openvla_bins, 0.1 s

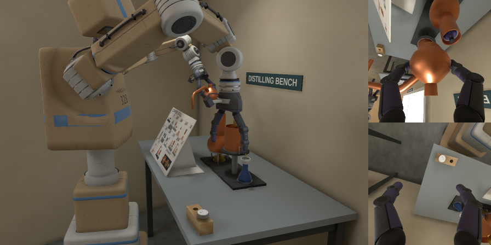R 127 58 820, 1 98 20, -54 -17 83, 117, tips 0 -67 146, 0 66 147. L 128 -136 1405, 39 90 -17, 67 -16 72, 73, tips 0 47 146, 0 -43 147. Base. Camera 525, -1 -98 -21

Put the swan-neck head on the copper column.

128 128 128 128 128 128 236 128 128 128 128 128 128 132 128 131 128 114 125 119 128 128 128 128 128 128 128 128 128
